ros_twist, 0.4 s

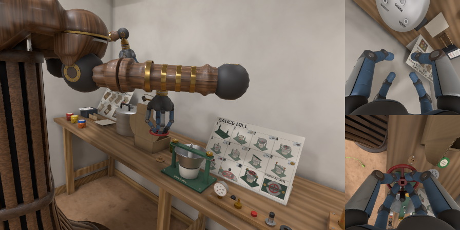R 458 -128 983, 0 1 -100, 92 -39 0, 25, tips 0 -22 178, 23 1 178, 0 23 179, -22 1 178. L 607 546 1230, 29 17 -94, -93 -17 -32, 69, tips 0 45 179, 45 0 179, 0 -44 179, -44 0 178. Base. Camera -72 -902 1304, 60 76 -25, 80 -60 8

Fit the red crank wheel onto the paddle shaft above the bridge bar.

right_twist: {linear: {x: 0.115, y: -0.245, z: 0.038}, angular: {x: 0.00, y: 0.01, z: -0.28}}
right_gripper: {position: 0.010}
right_thumb: {thumb_x: 0.000, thumb_y: 0.000, thumb_z: 0.000}
right_index: {index_x: 0.000, index_y: 0.000, index_z: 0.000}
right_middle: {middle_x: 0.000, middle_y: 0.000, middle_z: 0.000}
right_ring: {ring_x: 0.000, ring_y: 0.000, ring_z: 0.000}
left_twist: {linear: {x: 0.000, y: 0.000, z: 0.000}, angular: {x: 0.00, y: 0.00, z: 0.00}}
left_gripper: {position: 0.069}
left_thumb: {thumb_x: 0.000, thumb_y: 0.000, thumb_z: 0.000}
left_index: {index_x: 0.000, index_y: 0.000, index_z: 0.000}
left_middle: {middle_x: 0.000, middle_y: 0.000, middle_z: 0.000}
left_ring: {ring_x: 0.000, ring_y: 0.000, ring_z: 0.000}
cmd_vel: {linear: {x: 0.000, y: 0.000}, angular: {z: 0.000}}
